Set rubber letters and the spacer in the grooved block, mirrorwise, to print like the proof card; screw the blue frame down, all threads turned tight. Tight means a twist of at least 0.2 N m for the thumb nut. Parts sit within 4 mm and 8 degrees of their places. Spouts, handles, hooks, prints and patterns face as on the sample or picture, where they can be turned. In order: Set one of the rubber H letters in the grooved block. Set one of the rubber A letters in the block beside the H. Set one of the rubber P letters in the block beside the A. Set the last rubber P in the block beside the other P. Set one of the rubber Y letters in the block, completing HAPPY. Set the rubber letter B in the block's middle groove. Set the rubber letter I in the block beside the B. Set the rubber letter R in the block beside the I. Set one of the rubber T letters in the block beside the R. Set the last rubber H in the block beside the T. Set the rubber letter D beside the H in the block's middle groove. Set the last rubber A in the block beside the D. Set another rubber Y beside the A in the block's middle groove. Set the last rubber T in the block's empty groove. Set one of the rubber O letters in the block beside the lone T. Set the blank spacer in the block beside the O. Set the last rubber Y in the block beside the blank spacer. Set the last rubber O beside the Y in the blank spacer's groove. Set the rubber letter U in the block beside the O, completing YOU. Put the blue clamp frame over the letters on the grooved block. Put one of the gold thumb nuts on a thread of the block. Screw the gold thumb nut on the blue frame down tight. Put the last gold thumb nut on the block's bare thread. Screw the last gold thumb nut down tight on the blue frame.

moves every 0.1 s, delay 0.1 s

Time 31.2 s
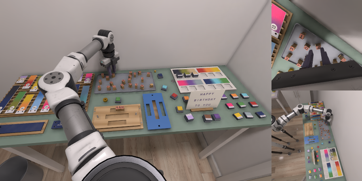C548 R457634406501600499563500577025e437575319 E487548

hold
hold
hold
R500505500
R500509500
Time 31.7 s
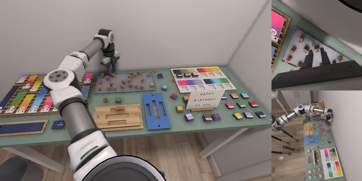C548 R457634408500600500565500576025e439575320 E487548

R500512500
R500511500
R500508500
R500505500500500500484
hold
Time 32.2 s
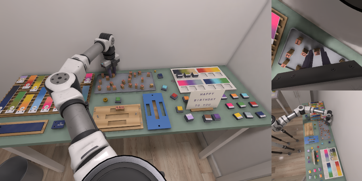C548 R457639408500600500565500576025e438577320 E487548

hold
hold
hold
hold
R500498500500500500493
R500490500
